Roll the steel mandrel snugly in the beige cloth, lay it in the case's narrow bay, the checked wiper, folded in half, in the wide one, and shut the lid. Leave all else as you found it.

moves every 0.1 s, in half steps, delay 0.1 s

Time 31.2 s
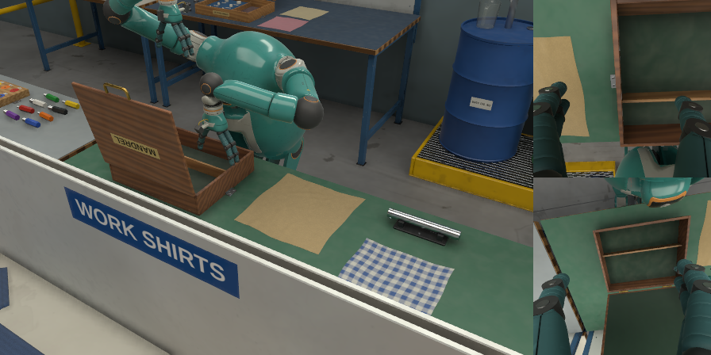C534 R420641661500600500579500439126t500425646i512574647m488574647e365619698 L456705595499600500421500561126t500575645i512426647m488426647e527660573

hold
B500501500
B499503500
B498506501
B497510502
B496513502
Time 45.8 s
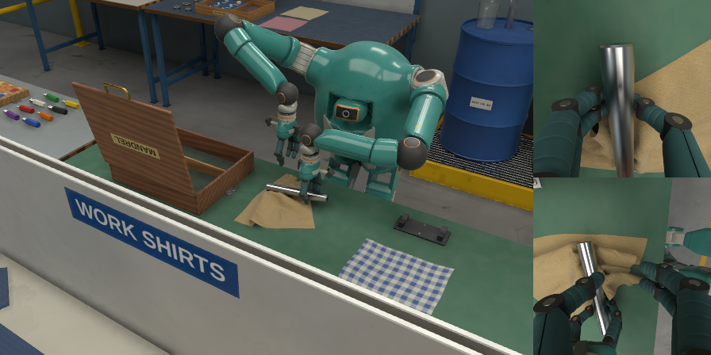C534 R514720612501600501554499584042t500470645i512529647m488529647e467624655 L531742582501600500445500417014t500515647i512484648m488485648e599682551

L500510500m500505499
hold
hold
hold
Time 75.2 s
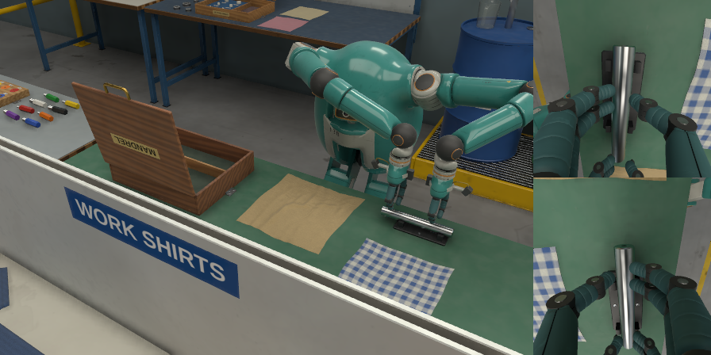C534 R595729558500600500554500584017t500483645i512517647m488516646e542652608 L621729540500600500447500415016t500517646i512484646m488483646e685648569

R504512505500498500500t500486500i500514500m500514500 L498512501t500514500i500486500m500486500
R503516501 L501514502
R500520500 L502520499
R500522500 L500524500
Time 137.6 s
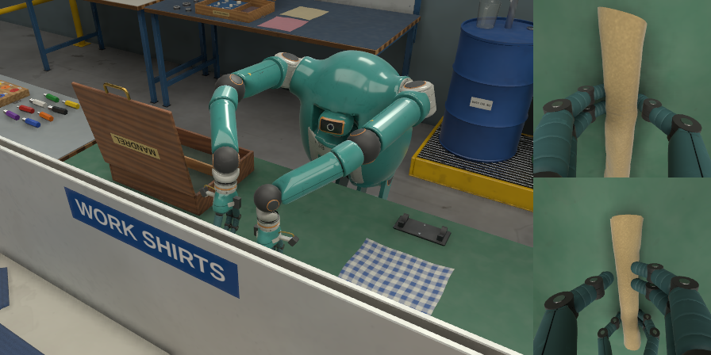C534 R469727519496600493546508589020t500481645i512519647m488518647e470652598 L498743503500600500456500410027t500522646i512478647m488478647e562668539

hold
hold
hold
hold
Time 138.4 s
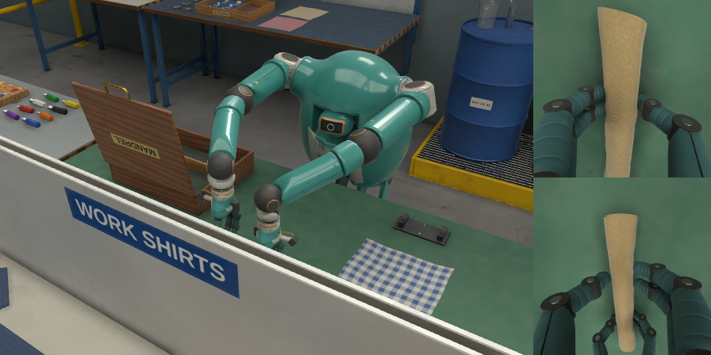C534 R469729519500600500544500590033t500474646i512524647m488524647e477659593 L498743503500600500456500410027t500522646i512478647m488478647e562668539

R499524498
R499532498
R498540501
R500544500
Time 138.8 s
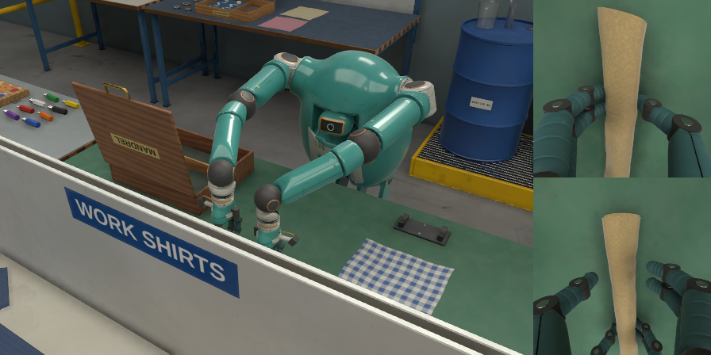C534 R469734518499600500545500589059t500462645i512537647m488538647e478663592 L498743503500600500456500410027t500522646i512478647m488478647e562668539

R500538500
R500530500
R500522500
R500518500
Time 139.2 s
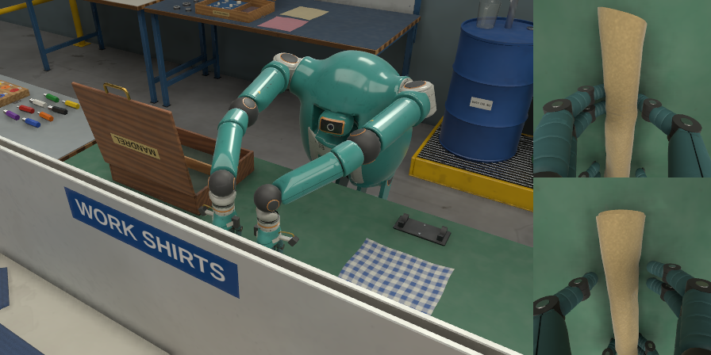C534 R469742519499600500545500589059t500461645i512537647m488538647e480668591 L498743503500600500456500410027t500522646i512478647m488478647e562668539

R500512500
hold
hold
R500504500t500508500i500492500m500492500
R500500500t500512500i500488500m500488500
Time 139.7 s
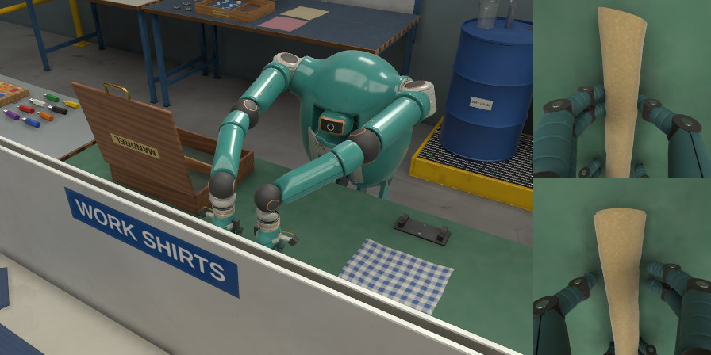C534 R469743519500600500545500589059t500461645i512537646m488538646e481669591 L498743503500600500456500410027t500522646i512478647m488478647e562668539

Rt500512500i500488500m500488500
Rt500512500i500488500m500488500
Rt500512500i500488500m500488500
Rt500513500i500489500m500488500
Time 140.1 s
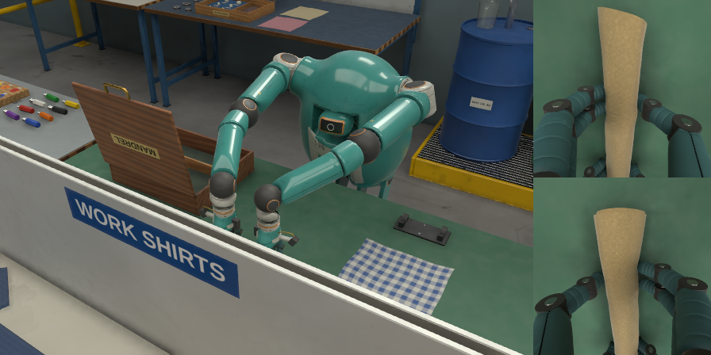C534 R469743519500600500545500589037t500472646i512525647m488528647e480669591 L498743503500600500456500410027t500522646i512478647m488478647e562668539

Rt500506499i500495500m500490500
Rt500502499i500494499m500494500
Rt500506498i500496499m500497499
Rt500517494i500489496m500490496
Rt500528489i500481492m500483493
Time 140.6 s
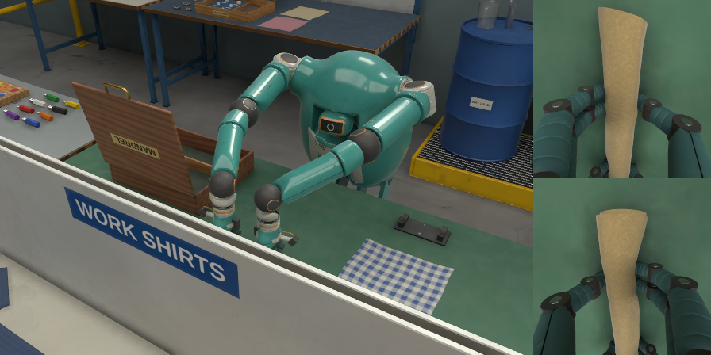C534 R469742519499600500545501589028t500475647i512519648m488519647e480669591 L498743503500600500455500410027t500522646i512478647m488478647e562668539

Rt500534484i500475489m500477490
hold
hold
hold
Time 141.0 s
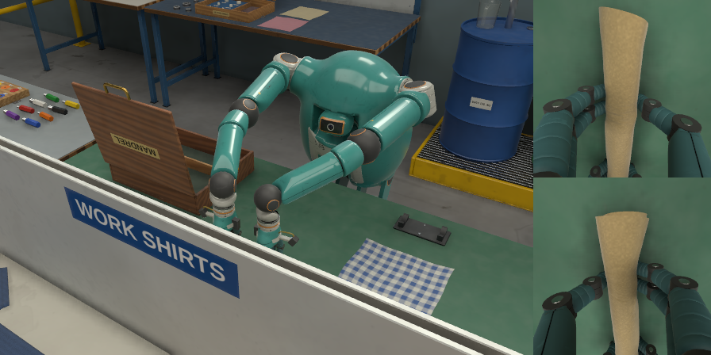C534 R469743519499600500545500589023t500479646i512519647m488519647e480669591 L498743503500600500455500411027t500522646i512478647m488478647e562668539

R499496498 L500496500
R500490500 L501490502
R502476504 L502478504
R505460506 L504462509
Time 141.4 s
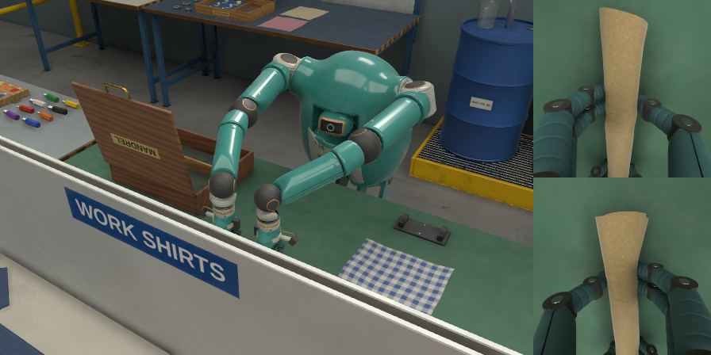C534 R469742519500600501545500589023t500479645i512519647m488519647e480669591 L498742504501600500455500411027t500522646i512478647m488478647e562668538

R513450518 L512448521
R521444530t500530486 L521438530
R525440537 L525434537
R527440538 L526436541
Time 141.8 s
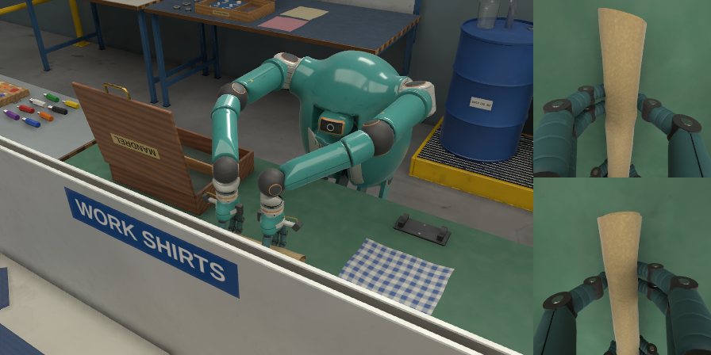C534 R472731523499600500545500589023t500480645i512519647m488520647e472657595 L501732508500600499455500410027t500522646i512478648m488478647e569659534

R527444542 L526442545
R529448550e472438538 L528446553
R533456564e469438546 L531454567
R538464577e468440553 L535462581e536452496
